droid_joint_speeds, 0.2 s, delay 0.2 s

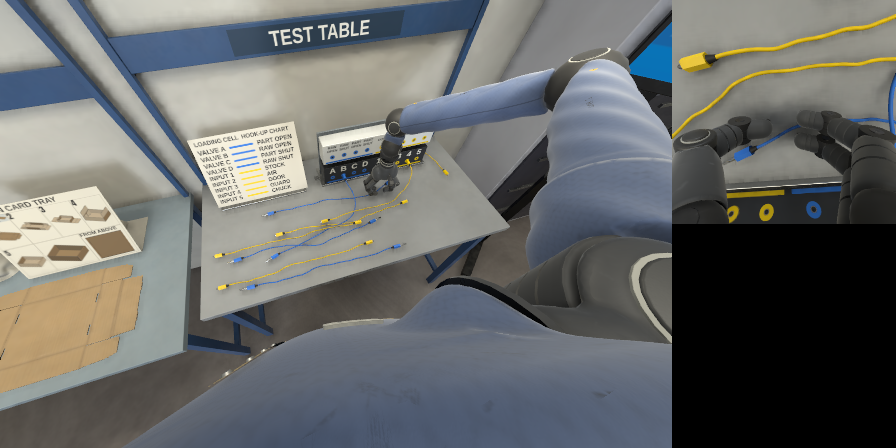R joints 87 52 -118 95 -58 -6 51, 734 -431 22, 3 0 -100, 16 99 0, 26, tips 0 -25 159, 15 24 160, -15 24 160. Torso joints 888. Base. Head -17 57. Camera 124 -29 840, 51 -15 -85, -29 -96 0

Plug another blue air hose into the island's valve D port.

[-0.03, 0.06, 0.18, -0.06, -0.17, 0.01, 1.09, 0.82, 0.000, 0.000, 0.000, 0.000, 0.000, 0.000, 0.000, 0.000, 0.000, 0.009, 0.000, 0.000, 0.00, 0.00, 0.00]
